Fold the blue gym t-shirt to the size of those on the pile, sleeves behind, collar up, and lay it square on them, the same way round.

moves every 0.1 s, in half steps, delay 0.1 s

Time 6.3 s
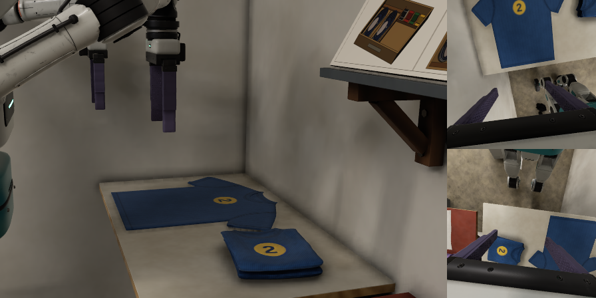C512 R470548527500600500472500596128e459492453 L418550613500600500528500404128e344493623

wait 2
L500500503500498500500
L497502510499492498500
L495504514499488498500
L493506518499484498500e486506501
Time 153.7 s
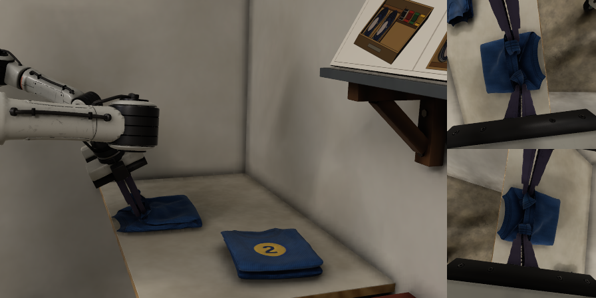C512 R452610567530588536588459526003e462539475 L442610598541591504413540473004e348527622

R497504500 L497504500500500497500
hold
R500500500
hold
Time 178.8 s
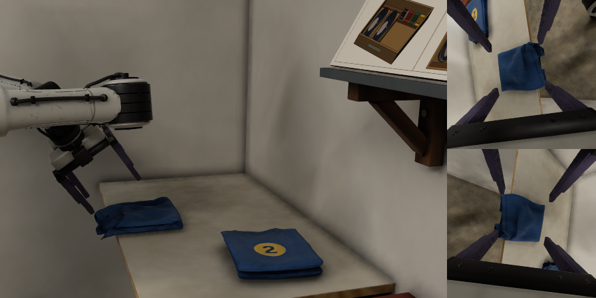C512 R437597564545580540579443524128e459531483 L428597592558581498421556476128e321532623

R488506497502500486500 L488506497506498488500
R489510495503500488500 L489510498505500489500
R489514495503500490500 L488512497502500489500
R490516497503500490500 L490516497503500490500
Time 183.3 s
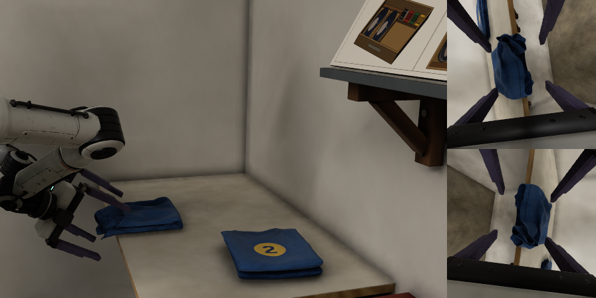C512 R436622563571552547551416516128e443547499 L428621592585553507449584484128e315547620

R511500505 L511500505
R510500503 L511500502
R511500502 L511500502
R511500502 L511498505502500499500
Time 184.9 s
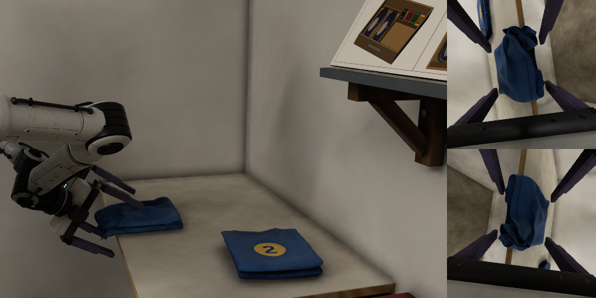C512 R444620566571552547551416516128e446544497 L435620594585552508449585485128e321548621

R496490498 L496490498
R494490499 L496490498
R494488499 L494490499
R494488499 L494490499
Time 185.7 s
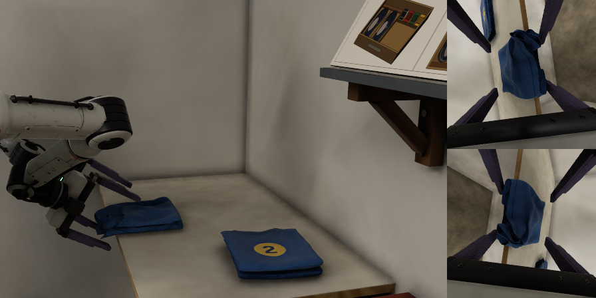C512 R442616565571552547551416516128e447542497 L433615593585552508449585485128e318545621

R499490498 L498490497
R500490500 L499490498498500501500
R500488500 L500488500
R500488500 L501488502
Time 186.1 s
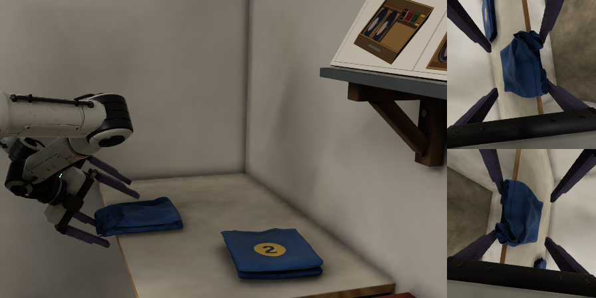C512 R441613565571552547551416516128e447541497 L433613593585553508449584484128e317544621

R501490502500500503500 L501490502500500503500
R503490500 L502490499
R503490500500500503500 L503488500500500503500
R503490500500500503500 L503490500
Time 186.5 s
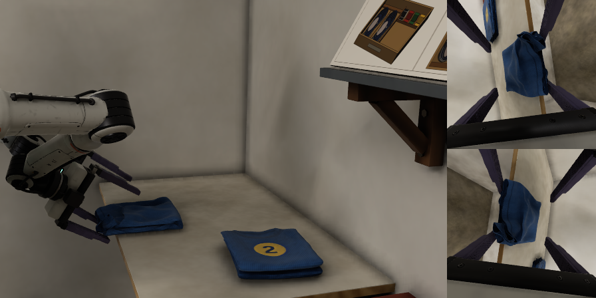C512 R441611565570553547553417516128e448539496 L433611593584554507447583484128e317543622

R503490500 L503490500500500503500
R501492502500500503500 L503492500
R501492502 L504492502500500503500
R503492500498500501500 L504492502
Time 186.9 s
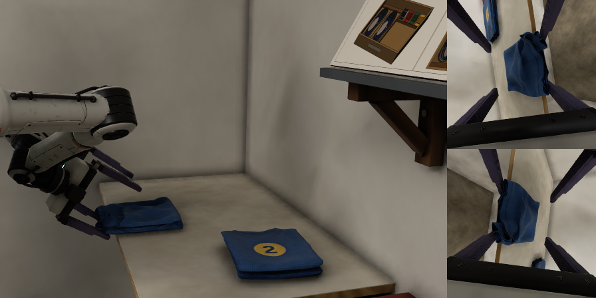C512 R442609565569555547554418516128e449537495 L433609593583556507446582484128e317541622

R506492501498500501500 L503492500498500501500
R506494501500500503500 L503494500498500501500
R503494500500500503500 L503494500500500503500
R503494500 L503494500
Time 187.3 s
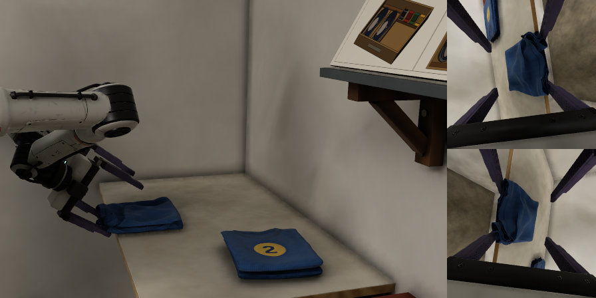C512 R443607565568556546556419517128e450536494 L434607594582557507444581483128e318540622

R503496500498500501500 L503496500
R501498502 L501498502
L501498502
hold
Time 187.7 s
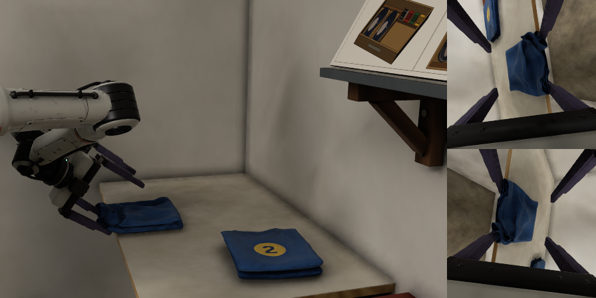C512 R443606566568557546556419517128e451535494 L435606594581558507444581483128e318540622

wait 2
R500502500501500502493 L497504500500500503493
R497506500 L497508500
R496508498 L497508500498498501500
R496508498 L494508499498498501493
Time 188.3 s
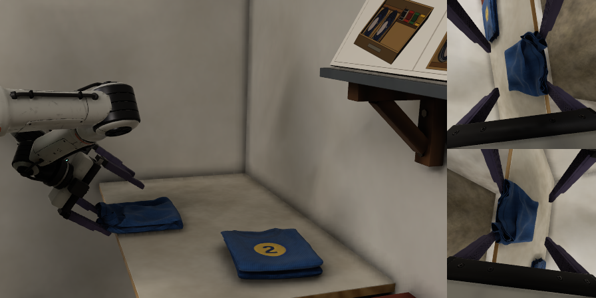C512 R443607566567558546557420517127e451535493 L434607594581559507443580483121e318540622

R496508498500500503493 L494508499
R496508498 L496510498500500503493
R497508500500500500493 L496508498
R496508501500500500500 L496508498500502500493
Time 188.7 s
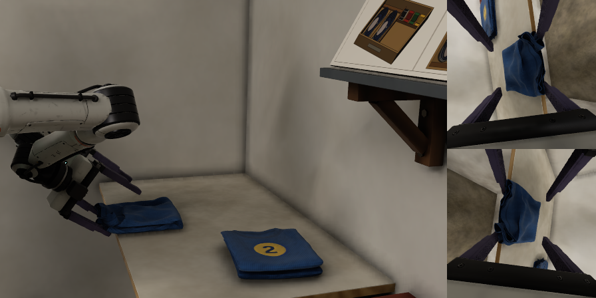C512 R442609565567558546558420517106e451536493 L433609593580560507442579482107e318540622

R494508499500500503493 L494508499
R494508499 L496508501500500503493
R496508498498500501493 L494508499
R494510499 L496508498500500503493
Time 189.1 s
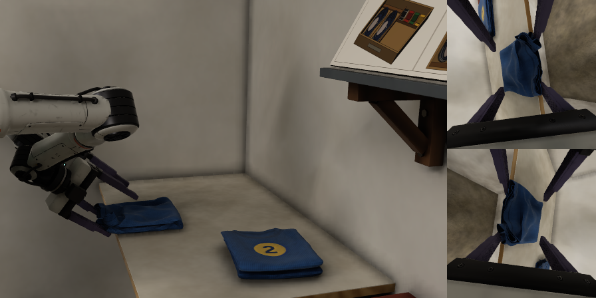C512 R441611565566559546559421517092e450537494 L432611593579561506441579482093e318540622

R494508499501500502493 L494508499
R494508499501500502500 L496508501500500500493
R496508498498500501493 L494508499
R494508499498500501500 L496508498498500501493
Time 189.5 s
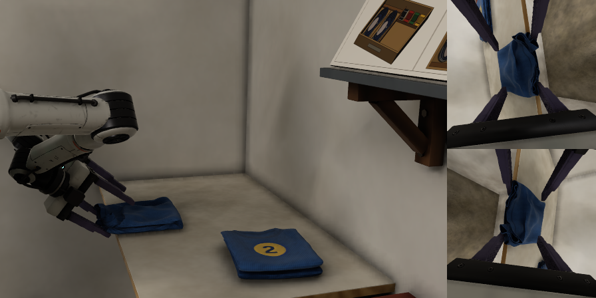C512 R440613565566560546559421517079e450539494 L431613593579561506440578482080e318541622

R494508499500500503493 L496508498500500503500
R496508498 L496508498500500503493
R496508498498500501493 L494508499
R493508498 L494508499500500500493
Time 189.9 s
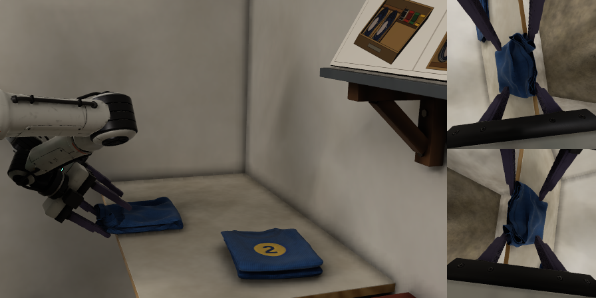C512 R439614564565561545560422518065e450540494 L430614592578563505439577482066e318541622

R493508498501500502493 L494508499501500502500
R496508498501500502500 L496508498500500503493
R496508498498500501493 L496506498
R494506499 L494508499498500501493
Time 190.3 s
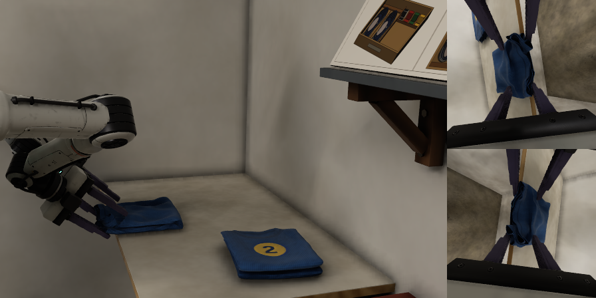C512 R438616564564562545561423518051e449541495 L429616592577563505438577481052e317542622

R494506499501500502493 L493508498e503496500
R496506498 L494506499500500500493
R497504500500500500493
R498502501 L497502500500500500493
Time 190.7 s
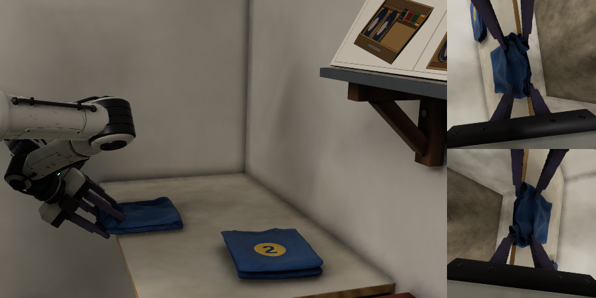C512 R436618564564562545562423518037e449542495 L428618592577564505438576481038e317541622

R500500500500500500493
L500500500500500500493
R500500500500500500493
L500500500500500500493
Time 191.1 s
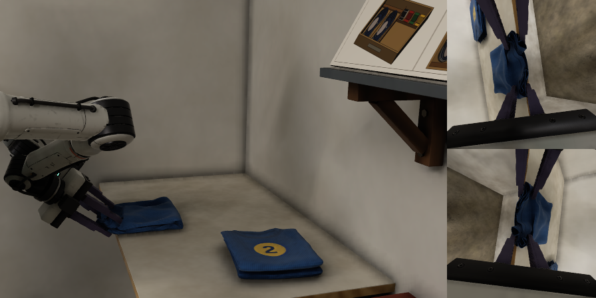C512 R436618564564562545562423518023e448542495 L428618592577564505438576481024e317541622

R500500500500500500493
L502500499500500500493
R500500500500500500494
L500500500500500500497
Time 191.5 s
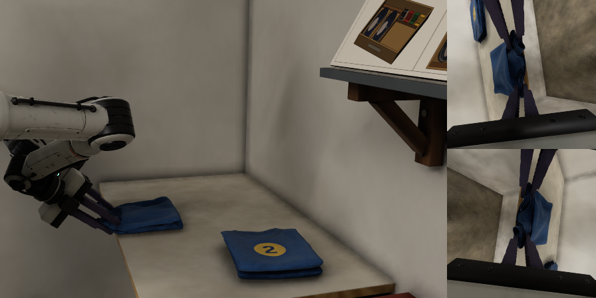C512 R436618564564562545562423518011e448542495 L428618592577564505438576481011e317541622

R500500500500500500496
L500500500500500500497
R500502500500500500497
hold
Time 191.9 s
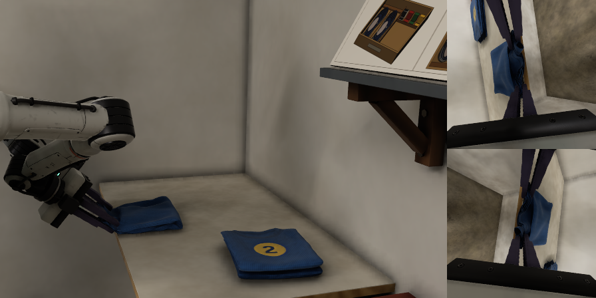C512 R436618564564562545561423518008e448542495 L428617592577563505438577481007e317541622

hold
hold
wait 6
R500498500498500501500 L498498501500500503500
R500494500498500504500 L498496501
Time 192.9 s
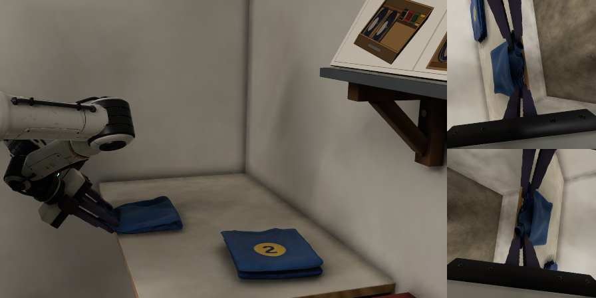C512 R436618564564562545561423518008e448542495 L428617592577564505438576481007e317541622

R500492500498500504500 L501492502500500503500
R500490500498500504500 L500490500
R501488502498500504500 L500490500500500503500
R501486502498500504500 L503488500498500504500
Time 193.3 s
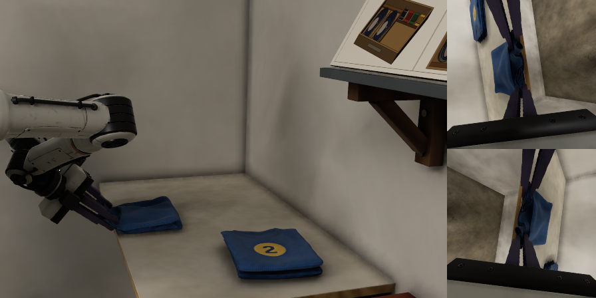C512 R436616564562565544564425519007e449541494 L427616592576565505437575481007e317540622

R503486500498500504500 L503486500498500504500
R503484500498500504500 L503484500499500506500
R503482500498500504500 L504482502499498506500
R503482500498500507500 L504482502499500506500
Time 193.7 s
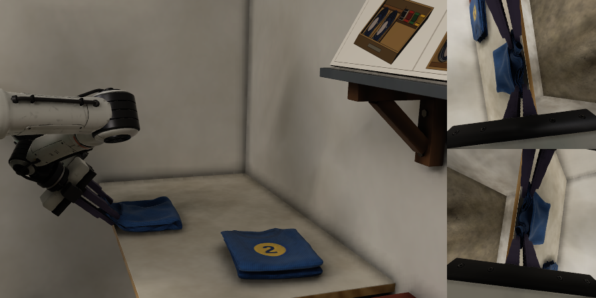C512 R437612564560567543566428521007e451538493 L428612592573568504434572480007e318538622

R504480502497500510500 L504480502499500508500
R506478501497500512500 L507478502497500512500
R510474503497502512500 L508474501495500514500
R512472503495500514500 L510472503495500514500
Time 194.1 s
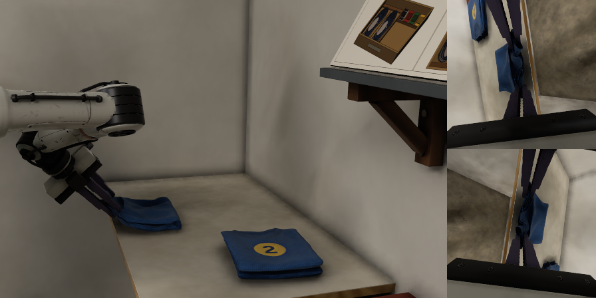C512 R438608564555573542571434522007e454535490 L429608593568573503429567478007e320535623

R512470503496500515500 L514470505496500515500
R515468504496500515500 L516468505496500515500
R518468504495500516500 L518466504495500516500
R518466507495500516500 L518466504495500516500
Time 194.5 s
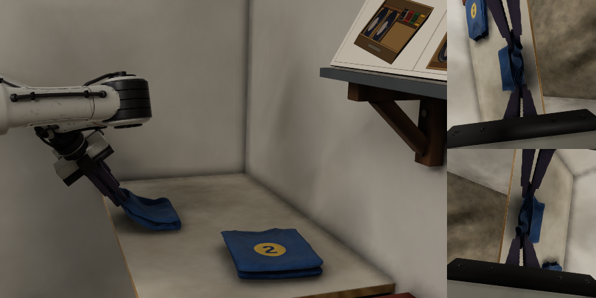C512 R441601565546580539579443524007e458530485 L432601594559581500422557476007e325530624

R519464506496500515500 L518466504495500516500
R518466504495500516500 L519466506495498516500e543470498
R521466505495500516500 L519466506495498516500e542468496
R521466505495500516500e507482485 L519468506495500516500
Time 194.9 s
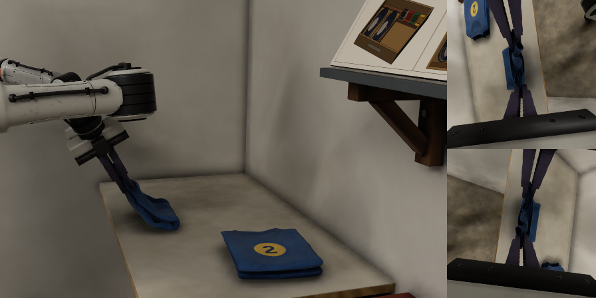C512 R445593566536586535585454526007e461526480 L437593595549587497415546473007e333524624

R521466505495500516500e505480486 L521468505495500516500
R524466505495500516500 L524466505495500516500
R524468505495500516500 L526466505495500516500
R524468505495498516500 L524466505495498516500
